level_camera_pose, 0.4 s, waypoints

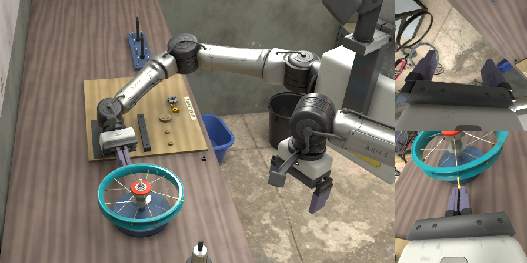R -157 921 1073, 35 39 -85, -92 0 -38, 2. L 230 690 748, 0 100 0, -64 0 77, 94. Base. Camera 1830, 3 60 80, 100 -5 0
R461730518535539415408500462002 L557672437500600500436500577094 B500500500

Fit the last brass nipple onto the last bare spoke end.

R462730517535539415408500462000 L558672437
